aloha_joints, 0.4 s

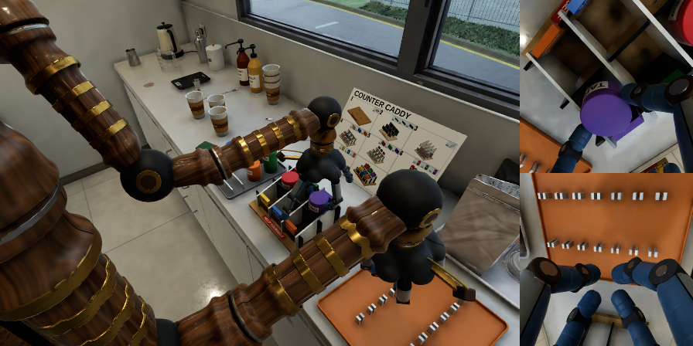R joints -27 -5 38 118 7 -100 -144, 549 -332 1056, 25 2 -97, -68 71 -16, 25, tips 0 -23 179, 22 0 178, 0 22 178, -23 0 178. L joints -67 27 60 84 -24 -98 -83, 611 -20 991, 0 0 -100, 0 100 0, 54, tips 0 36 179, 124 0 173, 0 -37 179, -124 0 173. Torso joints 668. Base. Camera 174 -486 1641, 36 67 -65, 84 -54 -9
[-1.176, 0.476, 1.047, 1.466, -0.414, -1.706, -1.450, 0.27, 0.000, 0.036, 0.179, 0.124, 0.000, 0.173, 0.000, -0.037, 0.179, -0.124, 0.000, 0.173, -0.464, -0.083, 0.662, 2.065, 0.121, -1.747, -2.506, 0.13, 0.000, -0.023, 0.179, 0.022, 0.000, 0.178, 0.000, 0.022, 0.178, -0.023, 0.000, 0.178, 0.668, 0.000, 0.000, 0.000]

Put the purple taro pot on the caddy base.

[-1.175, 0.468, 1.046, 1.447, -0.405, -1.680, -1.441, 0.20, 0.000, 0.030, 0.177, 0.123, 0.000, 0.173, 0.000, -0.030, 0.176, -0.124, 0.000, 0.173, -0.464, -0.083, 0.662, 2.065, 0.122, -1.747, -2.506, 0.13, 0.000, -0.023, 0.178, 0.022, 0.000, 0.178, 0.000, 0.022, 0.178, -0.022, 0.000, 0.178, 0.668, 0.000, 0.000, 0.000]
